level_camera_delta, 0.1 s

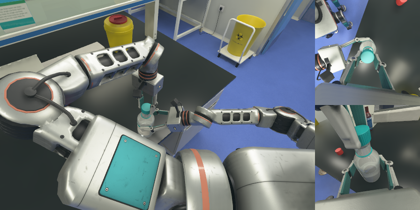R -4 673 455, -87 46 20, 23 0 97, 78. L -6 569 455, 0 100 0, -84 0 55, 44. Camera 769, 5 77 63, 100 -7 0

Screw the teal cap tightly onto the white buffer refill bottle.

R500501500500500500491 L498506500500500500490
